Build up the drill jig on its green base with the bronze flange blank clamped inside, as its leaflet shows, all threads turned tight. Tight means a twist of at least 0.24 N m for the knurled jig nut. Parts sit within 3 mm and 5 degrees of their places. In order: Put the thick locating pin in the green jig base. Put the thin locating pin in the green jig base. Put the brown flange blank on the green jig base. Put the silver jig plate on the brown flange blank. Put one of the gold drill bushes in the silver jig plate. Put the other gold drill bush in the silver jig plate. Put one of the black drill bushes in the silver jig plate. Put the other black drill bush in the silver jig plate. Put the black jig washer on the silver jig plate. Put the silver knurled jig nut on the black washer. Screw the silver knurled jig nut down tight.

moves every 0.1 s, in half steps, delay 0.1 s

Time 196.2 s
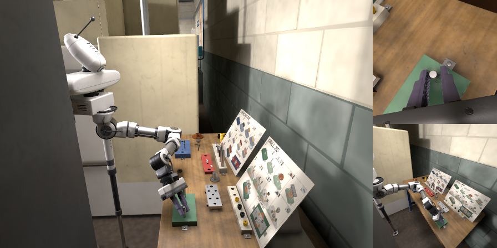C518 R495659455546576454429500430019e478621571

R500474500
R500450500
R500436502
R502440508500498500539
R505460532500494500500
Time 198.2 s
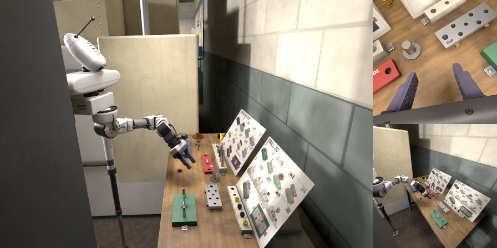C518 R504645535562576479468499405058e442619634

R514500620502480500500
R514500620500480500500
R516500622500480500500
R514500622500478500500
R514502620502480500500e424494529
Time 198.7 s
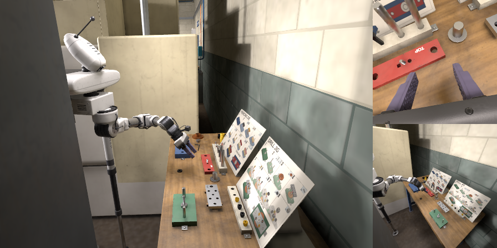C518 R508645566564576490485500401058e420620646

R514502620502480500500
R514500622500480500500
R512500620500478500500
R512500620500480500500
R512502620500480500500
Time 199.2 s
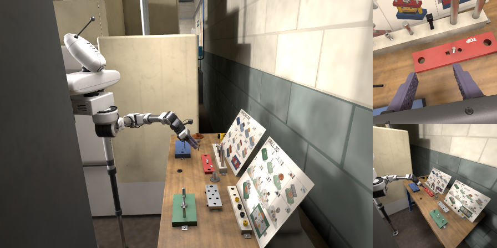C518 R511645596565576502503500400058e403620650

R512502622500480500500
R512502620500478500500
R512500620502480500500
R512500620502480500500
R512500622500480500500
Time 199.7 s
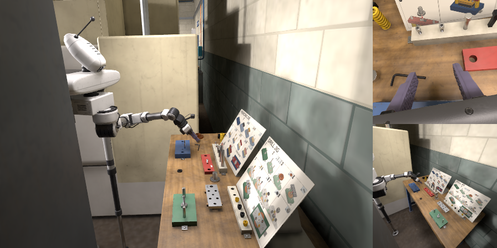C518 R514645626563576513520500402058e394620651

R512502620500478500500
R512502620500480502500
R512502618502480502500
R512502620502480500500
R512502618502478500500
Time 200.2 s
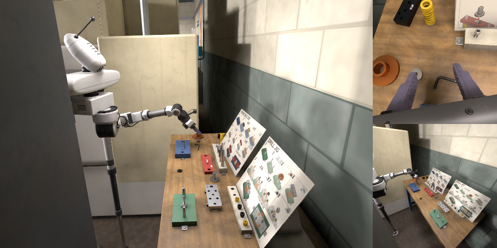C518 R517645657559577524537500407058e394619652

R510506620500478500500
R510510616500480500500
R508524608500482500500
R508534592502482500500
R505540560502486500500
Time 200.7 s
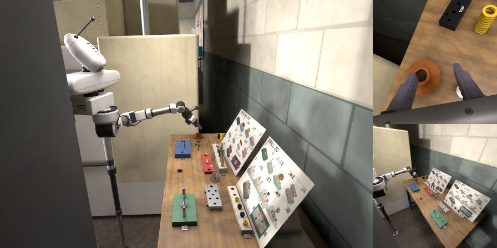C518 R519648686555577533552499415058e400618651

R504536528502492500500
R502522508
R502508502500498500500
R500500500
hold
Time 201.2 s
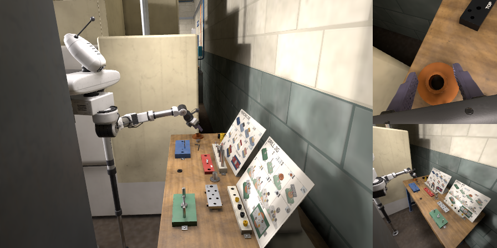C518 R520654692553577536557500418058e402620650

hold
R496514502
R492528502
R492544502
R496548500
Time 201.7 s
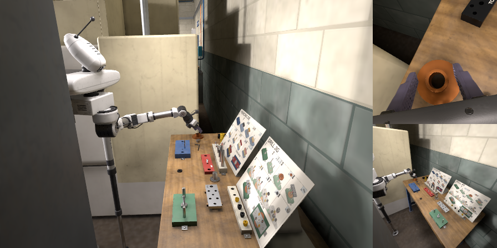C518 R519657693553577537557500418058e401621650

R498540500
R500524500
R500512500
hold
hold
